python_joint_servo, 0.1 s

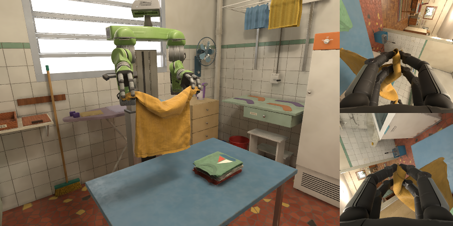R joints 27 2 49 94 42 -110 -146, 603 -430 457, 77 -27 -57, -53 24 -82, 0, tips 19 -3 147, 18 12 148, -18 11 146, -18 -5 147. L joints -37 -22 70 79 -3 -73 -132, 592 -72 442, 90 -23 -36, 38 5 92, 0, tips 19 8 147, 18 -7 148, -18 -8 148, -18 8 149. Torso joints 833. Base. Camera 1360 -757 599, -79 55 -26, 57 82 -2
right.servo_j([0.468, 0.037, 0.857, 1.634, 0.728, -1.912, -2.553])
right.gripper.move(0.000)
right.move_thumb(0.019, -0.003, 0.147)
right.move_index(0.018, 0.012, 0.148)
right.move_middle(-0.018, 0.011, 0.146)
right.move_ring(-0.018, -0.005, 0.147)
left.servo_j([-0.638, -0.380, 1.217, 1.382, -0.057, -1.266, -2.303])
left.gripper.move(0.000)
left.move_thumb(0.019, 0.008, 0.147)
left.move_index(0.018, -0.007, 0.148)
left.move_middle(-0.018, -0.008, 0.148)
left.move_ring(-0.018, 0.008, 0.149)
torso.move(0.833)
base.move(0.000, 0.000, 0.000)

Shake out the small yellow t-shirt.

right.servo_j([0.466, 0.031, 0.837, 1.640, 0.710, -1.878, -2.571])
right.move_thumb(0.018, 0.029, 0.125)
right.move_index(0.018, -0.034, 0.115)
right.move_middle(-0.018, -0.032, 0.115)
right.move_ring(-0.018, 0.037, 0.113)
left.servo_j([-0.652, -0.367, 1.218, 1.378, -0.097, -1.278, -2.312])
left.move_thumb(0.018, -0.025, 0.126)
left.move_index(0.018, 0.037, 0.113)
left.move_middle(-0.018, 0.037, 0.113)
left.move_ring(-0.018, -0.039, 0.112)
